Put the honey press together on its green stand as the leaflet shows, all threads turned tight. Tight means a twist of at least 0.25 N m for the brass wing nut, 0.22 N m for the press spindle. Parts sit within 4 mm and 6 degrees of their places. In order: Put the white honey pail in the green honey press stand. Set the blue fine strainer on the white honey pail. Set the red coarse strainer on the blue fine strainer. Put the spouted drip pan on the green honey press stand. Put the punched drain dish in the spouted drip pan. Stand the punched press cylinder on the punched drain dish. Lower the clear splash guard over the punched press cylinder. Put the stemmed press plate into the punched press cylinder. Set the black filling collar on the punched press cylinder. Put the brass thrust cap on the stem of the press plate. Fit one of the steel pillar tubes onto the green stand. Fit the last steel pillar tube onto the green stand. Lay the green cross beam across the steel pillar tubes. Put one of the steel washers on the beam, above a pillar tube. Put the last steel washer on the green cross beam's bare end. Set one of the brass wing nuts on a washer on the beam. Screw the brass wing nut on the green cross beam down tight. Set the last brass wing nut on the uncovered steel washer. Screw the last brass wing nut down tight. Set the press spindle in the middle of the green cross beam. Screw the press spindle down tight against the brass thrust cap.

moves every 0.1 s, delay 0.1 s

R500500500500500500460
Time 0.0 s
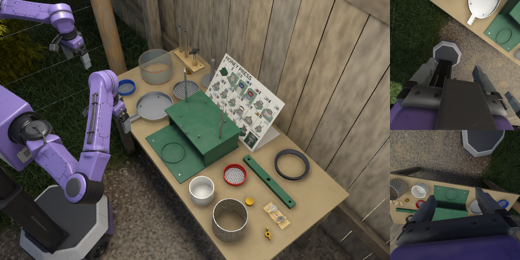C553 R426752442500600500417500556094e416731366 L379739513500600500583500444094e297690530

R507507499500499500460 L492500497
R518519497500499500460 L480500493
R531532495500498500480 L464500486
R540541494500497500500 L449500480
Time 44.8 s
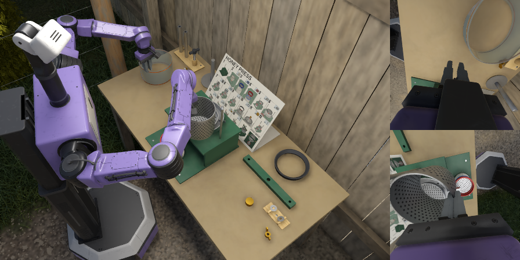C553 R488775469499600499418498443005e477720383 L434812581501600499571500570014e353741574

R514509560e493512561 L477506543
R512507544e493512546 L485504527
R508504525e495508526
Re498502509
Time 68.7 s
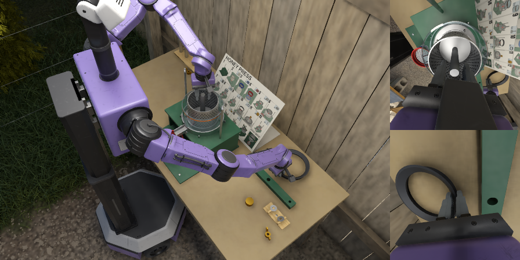C553 R597851445521597515421526444012e523756399 L507778500500600501599500510040e454692557

R495461501e502480472 L496462521502499500500
R487450502500499500500e500475463 L493472539503497500500
R479441504500497500500e497470458 L491486555503496500500
R471438506500494500500e494470458 L490500565503496501500
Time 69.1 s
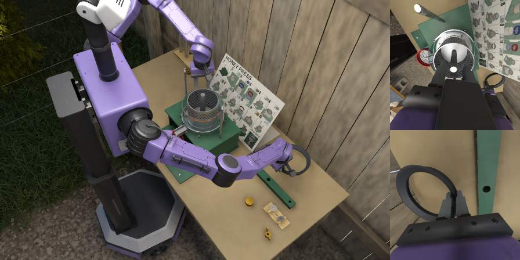C553 R595838445521597515422526444012e523750392 L505768508500600503599500512040e448688560

R465438507500492500500 L489509570504496501500
R460440509500491501500 L488514570504496501500
R458442511500491501500 L488515570504496501500
R456444515500491501500 L489515570504496501500
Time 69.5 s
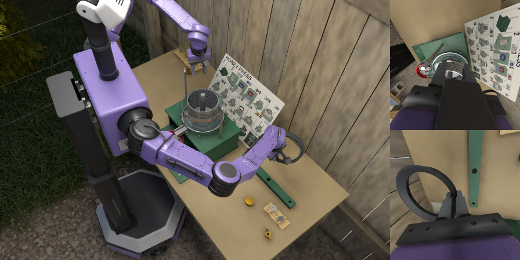C553 R581815448520596517428526436012e520738376 L501771534499600507598500517040e435689573

R456446520500491501500 L489514572504496501500
R456448526500491501500e497486492 L489514572504496501500
R457451531500491501500e500490498 L489513572504496501500
R457454536500491500500 L489513572505496501500
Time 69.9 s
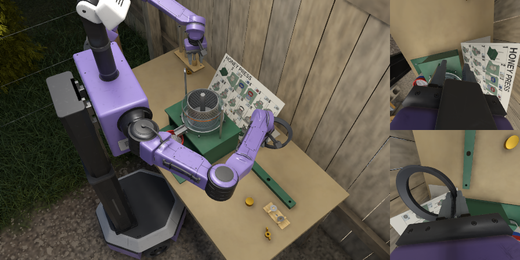C553 R568799455518597519434526430012e519733372 L498775555498599510598500521040e427691578

R458457540500491500500 L489513571505496501500
R457459543500491500500 L489515571505496501500
R455460542500491501500 L489515572504496501500
R452460539500491501500 L488516572504496501500
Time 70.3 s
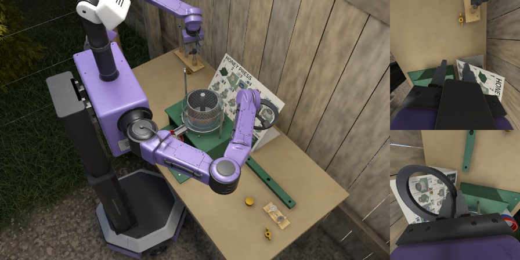C553 R554785468516597520441526423012e521729375 L494780579496599514597500526040e420695583

R450461536501491501500e510486523 L488516571504497501500
R447462532501491500500 L487516570504497501500
R444464529500491500500 L488515570504496501500
R441471524500491500500 L488515571505496501500
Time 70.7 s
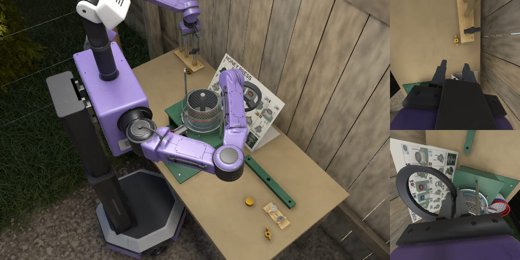C553 R534770481513596523451526417012e525722385 L490786606494598518595500531040e416700586

R437481519500491500500e505484522 L489515572505496501500
R435499511500492501500e504493518 L489514572504497501500
R437518502500494501500e504503513 L490513571503498501500
R444530495500496501500e504510508 L491512567
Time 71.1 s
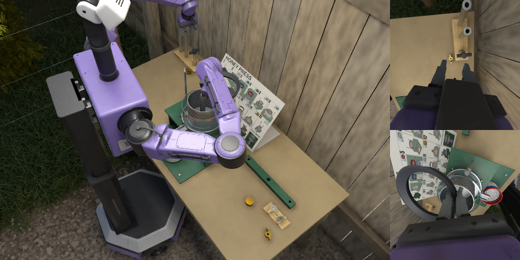C553 R515766486512597523458526413012e526718390 L486791628492597521594500534040e418705587

R452532493 L492511561502499500500
R465525493 L494509546
R480514496 L497505527
hold
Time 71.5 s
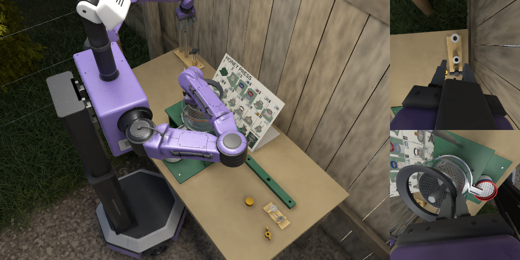C553 R500776484511597523460526412012e528720394 L483794647491597522593501535040e424712588

R498501499
hold
hold
hold
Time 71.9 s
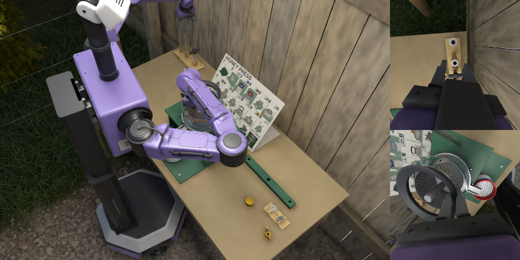C553 R499777483510597523460526412012e528721394 L483794648491597523594500535040e425714588

hold
L501500501
hold
R500500500501500500500
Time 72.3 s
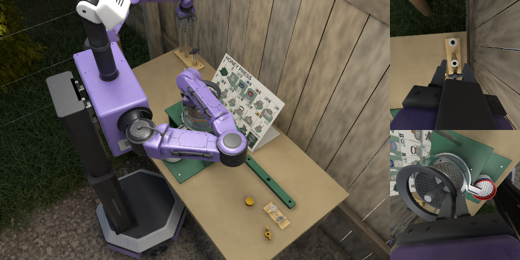C553 R499777484510597523460526412012e528721394 L483795648491597523594500535040e425714588

hold
hold
hold
R500506500
R501513499501500499500
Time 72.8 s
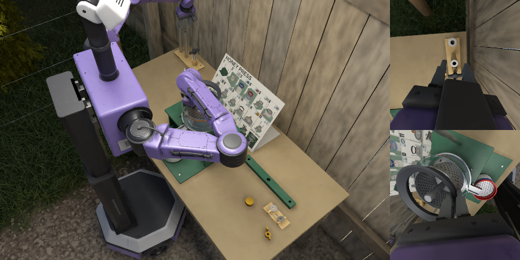C553 R499777484510597524460526412012e528721394 L484795649491597523594500535040e425714588

R501519499
R501519499
R500513500
R500507500 L500500500
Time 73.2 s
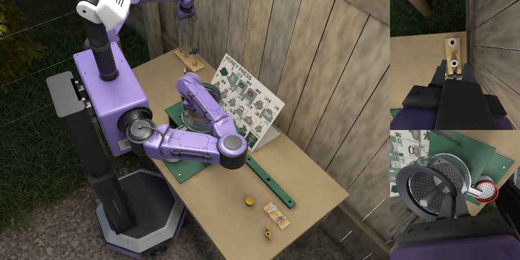C553 R499782484511596525460527412012e528724394 L484795649491597523594500535040e425714588

hold
hold
hold
R500500500500500500510
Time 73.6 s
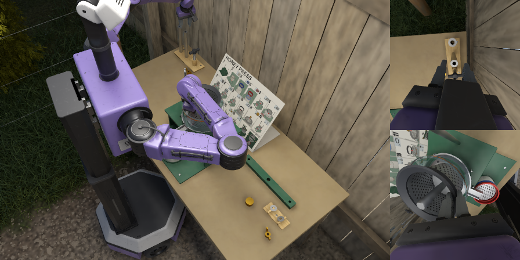C553 R499784484511596525460527412012e528725394 L484795649491597523594500535040e425714588

hold
R499497499
R498487496e498495498
R499475491e496489492
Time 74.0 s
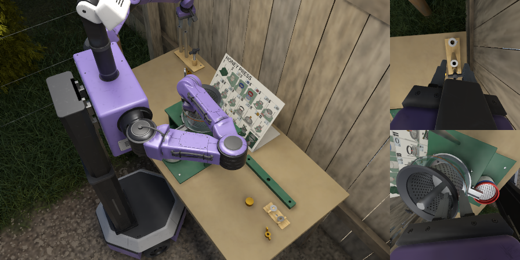C553 R499784484511596525460527412022e528725394 L484795649491597523594500535040e425714588

R507472479498500501500e492487476
R518477466497500501500e486492459
R529495456495500502500e480502448
R537513451495500502500e475513445
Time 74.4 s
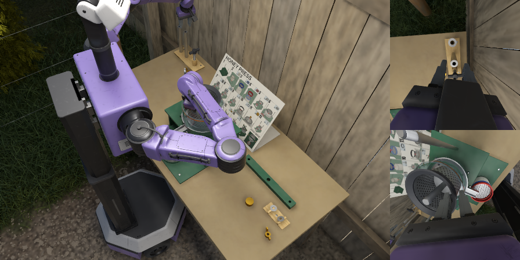C553 R501776478511597523460525412022e526721386 L483795649491597523594500535040e425714588

R540529451494500503500
R540538454495501503500
R538544456495501502500
R537546458495500502500
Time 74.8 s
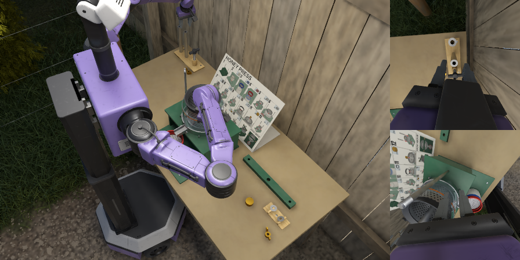C553 R514783462507598518459519411022e517726369 L484794648491597523594500535040e425714588

R537546458494500501500
R536547457494500501500
R535547457495500501500
R534547457495500502500
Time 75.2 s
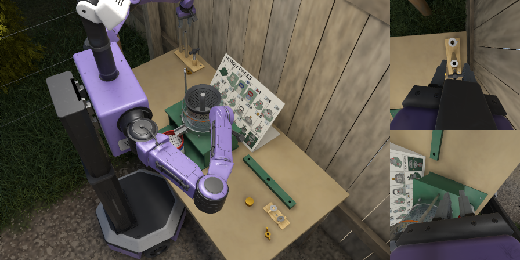C553 R527799448505599512459513410022e510730360 L484795649491597523594500535040e425714588

R534547457495500502500
R533547457495500502500
R533547456495500502500e497509498
R533546456495500501500e500512502
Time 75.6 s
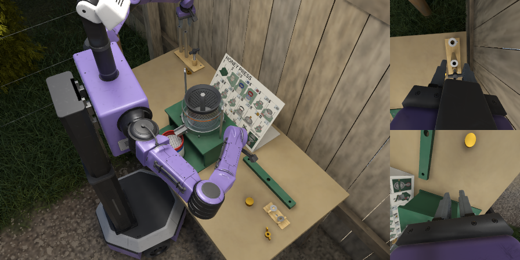C553 R540817431502600505459506409022e507732357 L484795649491597523594500535040e425714588

R534545456496501501500
R534544457497501501500
R533540460498500500500
R529535465
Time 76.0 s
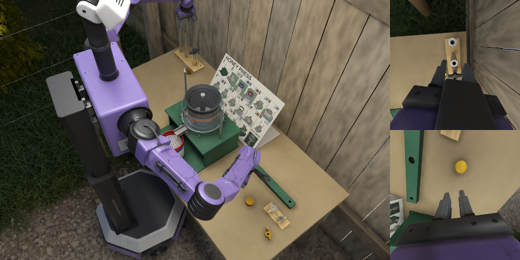C553 R551833416499600501458501409022e508736359 L484795649491597523594500535040e425714588

R519523477
R509511489
hold
hold
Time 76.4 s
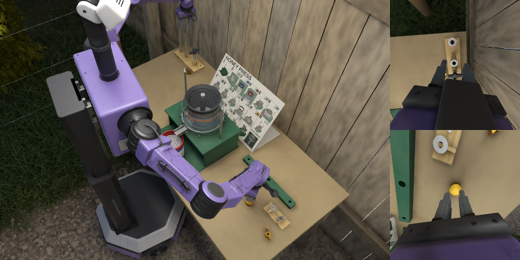C553 R558840409500600500459500409022e509737360 L484795649491597523594500535040e425714588

L500500500
hold
R500500500500500500534
hold
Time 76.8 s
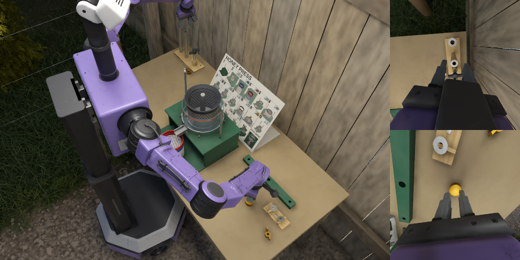C553 R558840409500600500459500409024e509737360 L484795649491597523594500535040e425714588

hold
hold
R500506500
R499516499
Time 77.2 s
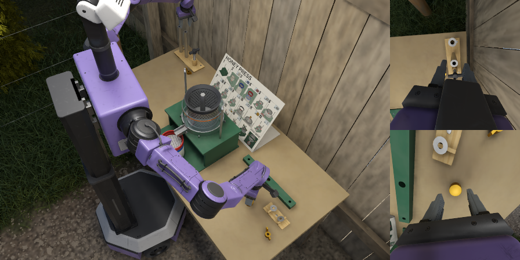C553 R558841409500600500459500409056e509738360 L484795649491597523594500535040e425714588

R499526499
R499531499
R499527499
R500516500
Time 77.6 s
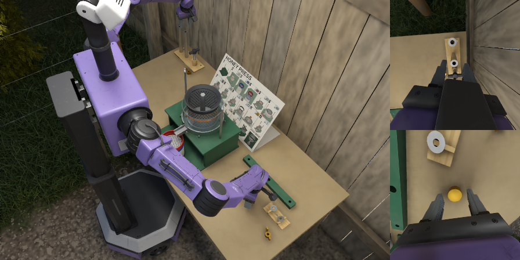C553 R557849408500600500459500409056e511740362 L484795649491597523594500535040e425714588

hold
hold
hold
R499500500500501500460
R500500500500501500460
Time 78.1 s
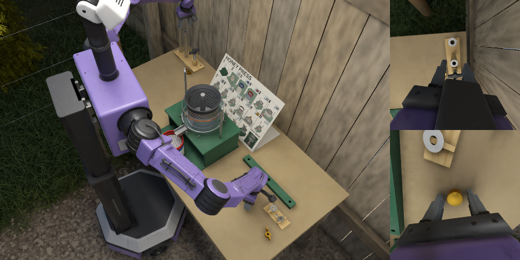C553 R557851408500600500459500409056e512742364 L484795649491597523594500535040e425714588

R500500500500500500460
R500500500500500500490
R500499500500500500490
R500492500500500500490
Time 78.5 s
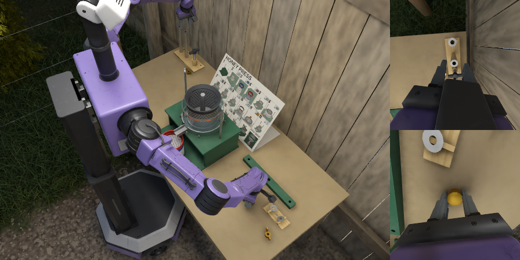C553 R557851408500600500458500409035e512742364 L484795649491597523594500535040e425714588

R500484501
R499478506
R498474514
R496466527e500493498
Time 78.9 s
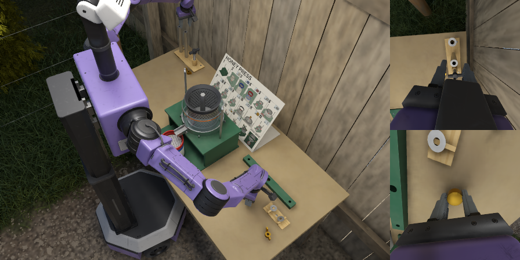C553 R557845410500600500458500409035e511739362 L484795648491597523594500535040e425714588

R495456538e502492500
R494450545e505492504
R494447548
R493447549
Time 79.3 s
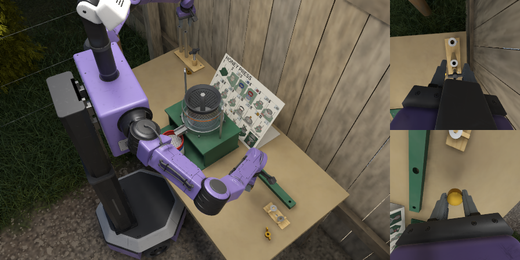C553 R556832422500600500458500409035e511737362 L484795649491597523594500535040e425714588

R493447549
R493447548
R493448549
R492448549e517488524
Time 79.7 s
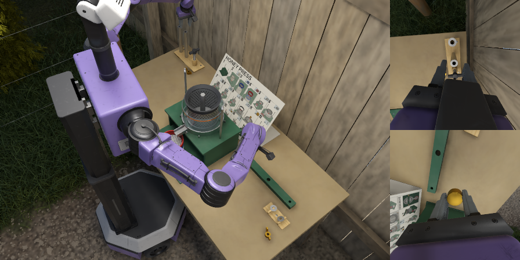C553 R553814439500600500458500409035e515733367 L484795649491597523594500535040e425714588

R490449549e518489529
R489449550
R487451550
R484452551
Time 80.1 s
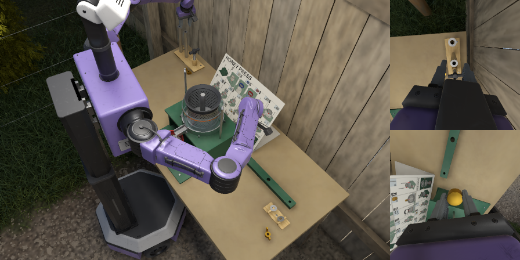C553 R550796456500600500458500409035e521729376 L484795649491597523594500535040e425714588

R480454551e514479538
R475458551e512480540
R469462551e510480543
R463466550e507478543
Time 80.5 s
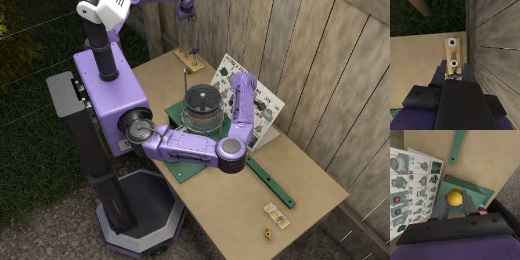C553 R542780475500600500458500409035e527720393 L484795649491597523594500535040e425714588

R457469548e504477542
R450474543e501478541
R445477539e499480539
R441479534e497481537
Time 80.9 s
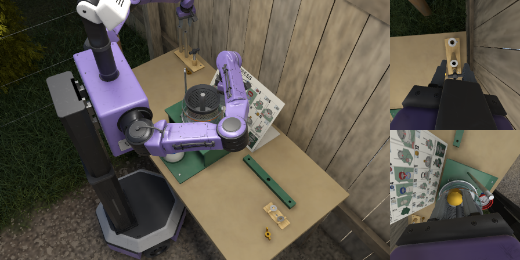C553 R528771489501600500458500409035e528714403 L484795649491597523594500535040e425714588

R442480530
R453484523
R467488515
R483493508
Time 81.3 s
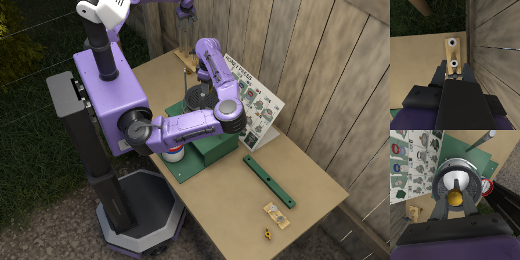C553 R509764499501600500458500409035e526706417 L484795649491597523594500535040e425714588

hold
R499499500
hold
hold
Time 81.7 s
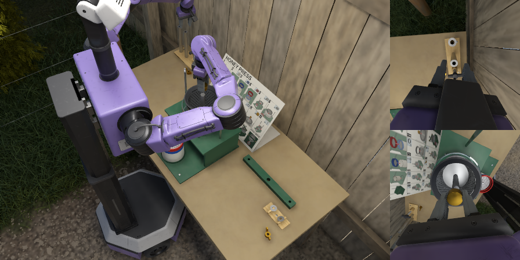C553 R507764500500600500458500409035e526705418 L484795649491597523594500535040e425714588

hold
R499507499 L500514500500500500508
R499516499 L500529499
R499522499e504515501 L500541499
R500524500 L500542500
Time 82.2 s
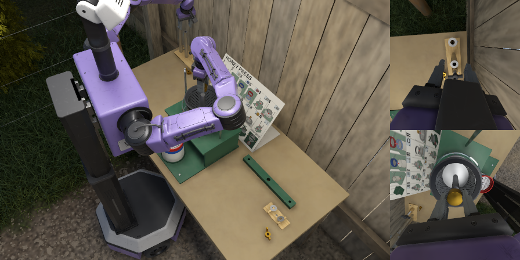C553 R507766500500600500458500409035e526706418 L484798648491597523594500535048e426716588

R500524500 L500530500
R499523499 L500515500
R499516499
hold
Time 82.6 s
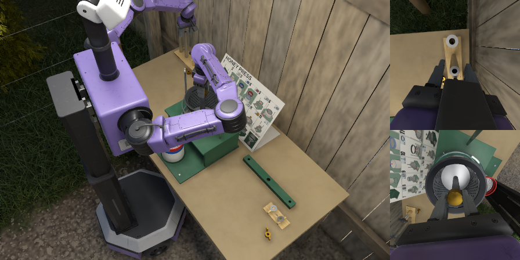C553 R507774500500600500458500409035e527711419 L484810648491597523594500535048e429723587

hold
hold
R500501500500500500517 L500500500500500500460
L500500500500500500460
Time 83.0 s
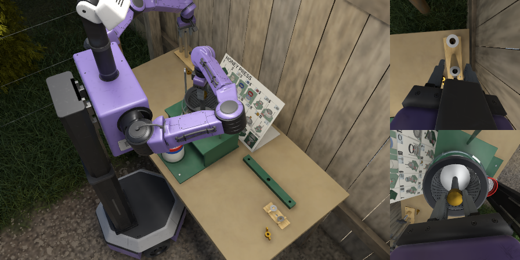C553 R507776500500600500458500409035e528712419 L484810648491597523594500535048e429723587

L500500500500500500462
hold
R500498499 L500498500
R500489500 L500488500
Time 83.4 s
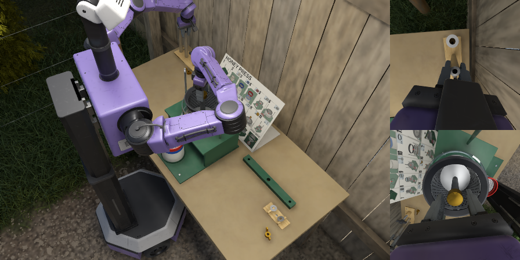C553 R507776500500600500458500409052e528712419 L484810648491597523594500535022e429723587

R502479499500501500500 L500475500
R512475494500504500500 L500464500
R525480488500507500500e500494483 L499460497
R541494480500509500500e503505474 L499464491
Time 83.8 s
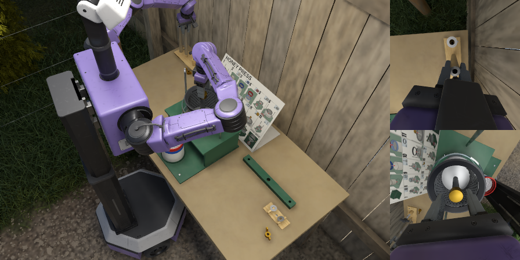C553 R510769499500600500455500411052e527708416 L483801649491597523594500535022e426717588

R552509475500511501500e504512470 L499469482
R558522471500512500500e504518469 L497468468
R557530470500512500500e503520470 L496462455
R554535468500512499500e502522472 L494456446
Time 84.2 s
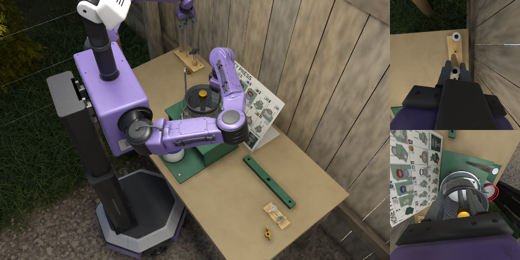C553 R526773491500600500445500417052e528712409 L483792642491597523594500535022e422711588

R551537467500512499500e501523475 L494454442
R548540465500512499500e500524476 L496455441
R544543463500512500500e498523475 L498457440499500500500
R540545461500512500500e497522475 L500458440e483474489
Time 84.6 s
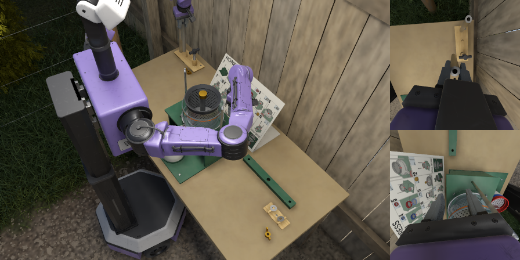C553 R543786480500600500434500425052e529720399 L481777623492597523594500535022e410700587

R537546458500512499500e495521476 L500458440e487475488
R535545457500512499500e494520477 L501457439e491475487
R534545456500512499500e494519479 L502458439e494476487
R534545455500509500500e494519482 L503459439e498477485
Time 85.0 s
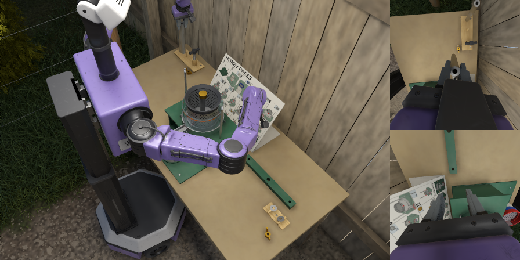C553 R558804465499600500422500437052e527729389 L482761600492597523594500535022e405689582

R534544455500507499500e494518484 L503459439e500477484
R534543454e494518487 L503459439e503477483
R534542454e495518491 L503459438e505476482
R535542454e496518495 L503459438
